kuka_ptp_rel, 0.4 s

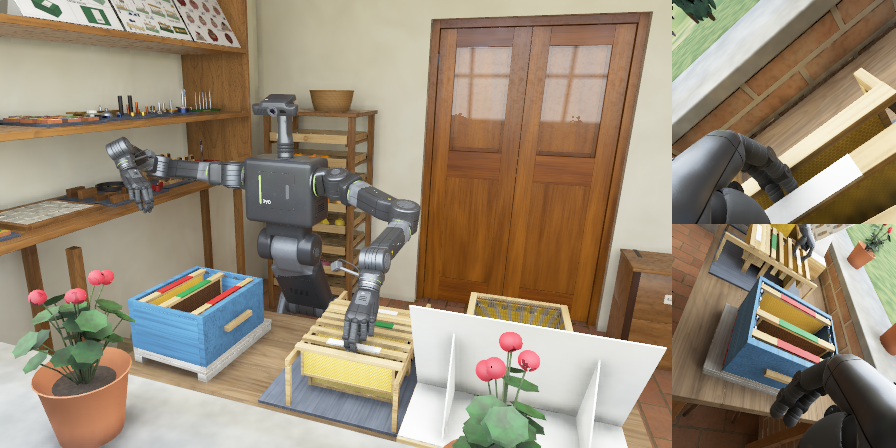R joints 96 83 -74 103 123 -86 -45, 358 -362 372, 0 0 -100, 34 94 0, 28, tips 15 25 124, 23 67 126, 7 68 125, -10 40 66, -21 39 59. L joints 67 65 -73 69 77 -42 9, 574 504 157, 6 0 -100, -100 -4 -6, 28, tips 15 -25 124, 23 -68 126, 6 -68 126, -10 -40 66, -22 -39 60. Torso joints 383. Base. Camera 1606 874 785, -89 -37 -27, -38 92 1

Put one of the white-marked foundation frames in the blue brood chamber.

R: GRIP(27.4)
L: PTP_REL {A1 -0.06, A2 0.02, A3 0.03, A4 -0.05, A5 0.07, A6 0.05, A7 -0.10}
L: GRIP(16.9)
L: SET_thumb({thumb_x 0.1, thumb_y -5.5, thumb_z 0.0})
L: SET_index({index_x 0.0, index_y 5.8, index_z 0.0})
L: SET_middle({middle_x 0.0, middle_y 5.9, middle_z 0.0})
